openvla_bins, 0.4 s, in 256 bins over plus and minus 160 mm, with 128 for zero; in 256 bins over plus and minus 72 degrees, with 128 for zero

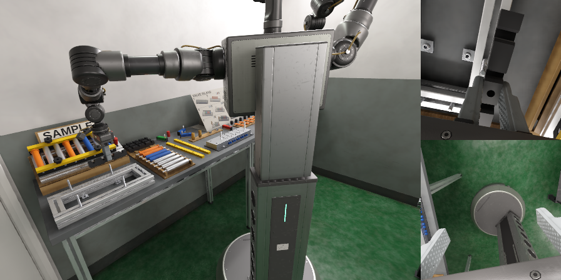R 502 -359 1064, 7 92 38, 81 17 -56, 110. L -471 78 966, 7 93 37, -68 -22 70, 20. Base. Camera 525, -7 -92 -38

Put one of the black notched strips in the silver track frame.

128 128 128 128 128 128 255 131 138 124 129 128 128 35 128 128 128
